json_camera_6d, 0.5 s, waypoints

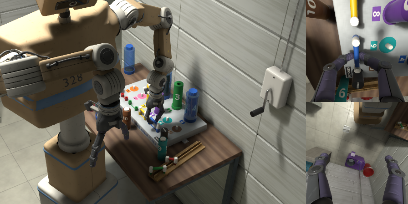R -125 137 1296, -4 79 61, 61 -47 64, 126, tips 0 -74 146, 0 74 147. L 6 87 2066, -4 79 61, 83 -32 46, 8, tips 0 12 146, 0 -13 146. Base. Camera 1410, 4 -79 -61
{"right": {"position": [-0.125, 0.137, 1.296], "rotation": [-0.795, -0.396, 0.460, 0.606, -0.466, 0.645], "gripper": 0.126, "thumb": [0.000, -0.074, 0.146], "index": [0.000, 0.074, 0.147]}, "left": {"position": [0.006, 0.087, 2.066], "rotation": [-0.556, -0.529, 0.642, 0.831, -0.315, 0.459], "gripper": 0.008, "thumb": [0.000, 0.012, 0.146], "index": [0.000, -0.013, 0.146]}, "base": [0.000, 0.000, 0.000]}

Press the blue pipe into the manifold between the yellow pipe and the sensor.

{"right": {"position": [-0.125, 0.137, 1.297], "rotation": [-0.795, -0.396, 0.460, 0.606, -0.465, 0.645], "gripper": 0.126, "thumb": [0.000, -0.074, 0.146], "index": [0.000, 0.074, 0.147]}, "left": {"position": [0.007, 0.076, 2.055], "rotation": [-0.556, -0.528, 0.642, 0.830, -0.315, 0.459], "gripper": 0.016, "thumb": [0.000, 0.017, 0.146], "index": [0.000, -0.016, 0.146]}, "base": [0.000, 0.000, 0.000]}
